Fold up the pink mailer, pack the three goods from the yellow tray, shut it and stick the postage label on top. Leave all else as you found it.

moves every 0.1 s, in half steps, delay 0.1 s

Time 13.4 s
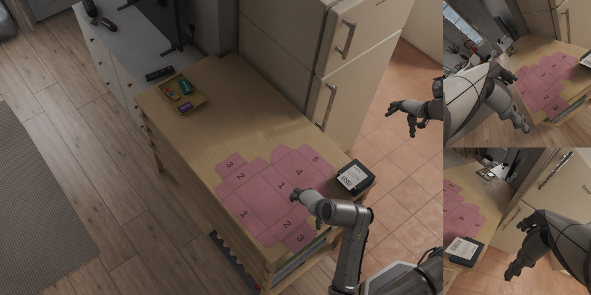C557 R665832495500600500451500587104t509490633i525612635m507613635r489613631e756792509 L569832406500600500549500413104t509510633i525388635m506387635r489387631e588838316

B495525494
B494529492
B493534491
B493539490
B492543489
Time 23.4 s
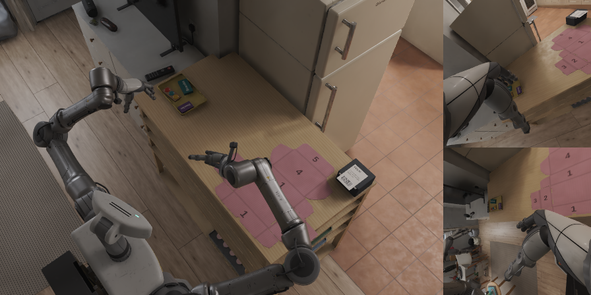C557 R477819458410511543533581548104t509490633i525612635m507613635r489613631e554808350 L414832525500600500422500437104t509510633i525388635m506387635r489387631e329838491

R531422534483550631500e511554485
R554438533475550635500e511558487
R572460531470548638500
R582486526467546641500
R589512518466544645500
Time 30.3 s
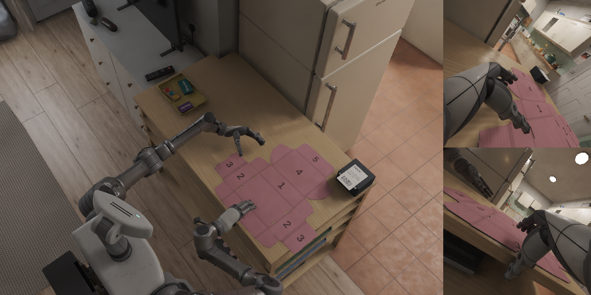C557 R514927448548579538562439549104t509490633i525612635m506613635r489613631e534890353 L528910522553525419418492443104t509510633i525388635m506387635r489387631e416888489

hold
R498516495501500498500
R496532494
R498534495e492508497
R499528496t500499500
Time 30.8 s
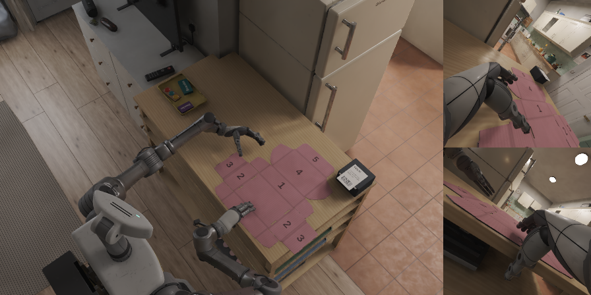C557 R514931448548579538562438549104t509490633i525612635m506613635r489613631e532892352 L528910522553525419418492443104t509510633i525388635m506387635r489387631e416888489

R499520497
R497514497
R494508494
R491504490m500497501
R482502483i500496501m500495501
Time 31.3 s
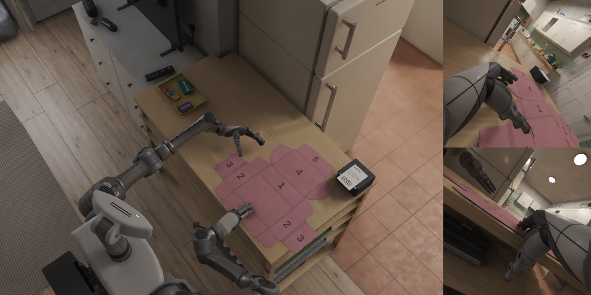C557 R513935447549578539561438548104t509489633i525616634m506617634r489614631e531894352 L528910522553525419418492443104t509510633i525388635m506387635r489387631e416887489

R474502476i500495502m500494501
R469502473i500494502m500493501e495508496
R466502469m500492501
R466502469i500493502m500491501r500499500
R467502472i500493502e482524483
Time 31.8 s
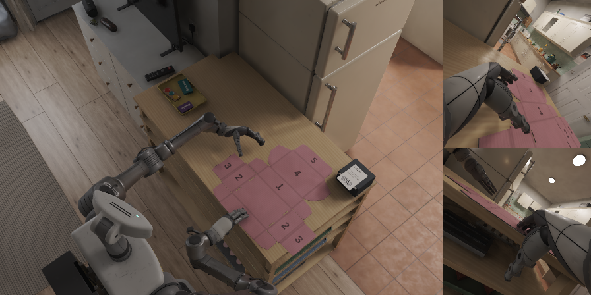C557 R506935441549578539561438549104t509490633i525615634m506616634r489614631e529896351 L528911522553525419418492443104t509510633i525388635m506387635r489387631e416887489

R470504475i500493502m500491501e480528478
R477504480i500493503m500491502e482524479
R486500487i500492503e487518483
R492496491m500491502e491514484
R496488494e489516482
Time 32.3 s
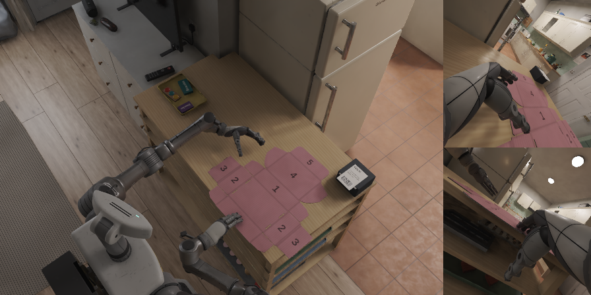C557 R500934437549578539561437549104t509490633i525612635m506613635r489613631e524902346 L528910522553525419418492443104t509510633i525388635m506387635r489387631e416887489

R497476501497498503500i499494502m500492501e487516481
R493466521487492514500m500495501e491510495
R491460539476488528500i500502499m500502500e502492520
R495458540469488536500i500506498m500506499e511478535
R504456533466492539500m500507499e515472543
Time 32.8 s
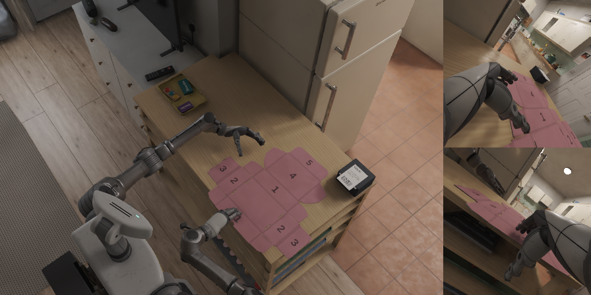C557 R498928442534589530566454560100t509490633i524605637m506607637r489613631e522905346 L528910522553525419418492443104t509510633i525388635m506387635r489387631e416887489

R511456525469496536500e513474542
R517460518473498531500e520464541
R524472517480500523500e523462531
R529482520487500514500e518470521
R524492517493500508500
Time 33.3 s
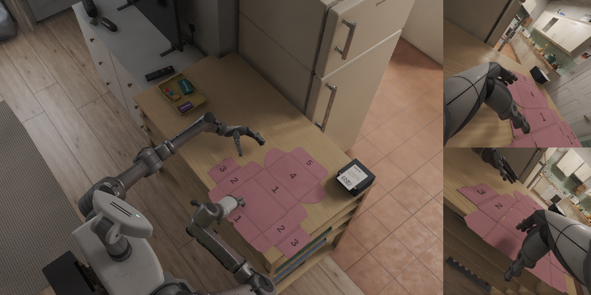C557 R502919448506600506572491569104t509489633i524608636m506612636r489613631e527896356 L528910523553525419418492443104t509510633i525388635m506387635r489387631e416887489

R515496507
hold
R501498498
hold
hold
R500502494507502492500
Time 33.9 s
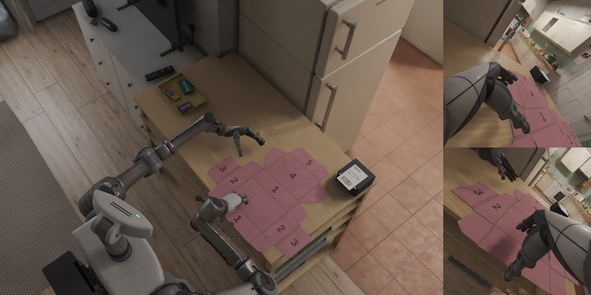C557 R504918450504600504572494569104t509490633i524609636m506612636r489613631e528894357 L528910522553525419418492443104t509510633i525388635m506387635r489387631e416887489

R500504487515502482500
R499508483520502477500
R500514481523502476500
R500520481525504475500e500516468
R501524479529504470500e498516470
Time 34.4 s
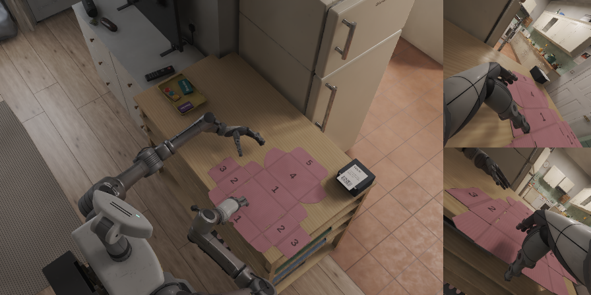C557 R505921448522596520570471565104t509490633i524609636m506612636r489613631e527897352 L528910522553525419418492443104t509510633i525388635m506387635r489387631e416887489

R501534477531506464500e489522469
R502542475532508462500e482526471
R500544481524506472500e482522479
R499542489513502486500e487516487
R499536496e492510493
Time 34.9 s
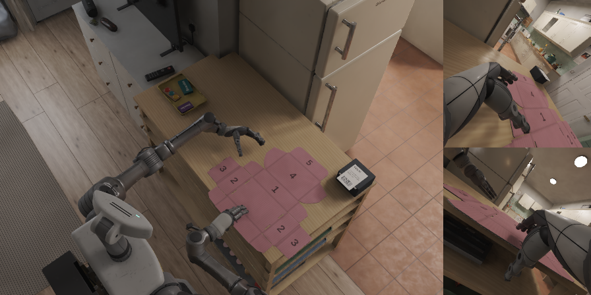C557 R506930444549578540560437549104t509490633i524609636m506612636r489613631e524903345 L528910522553525419418492443104t509510633i525388635m506387635r489387631e416887489

R501528498
R501520498500500500500
R501516496i501503499
R501514498m500499500
R501510498
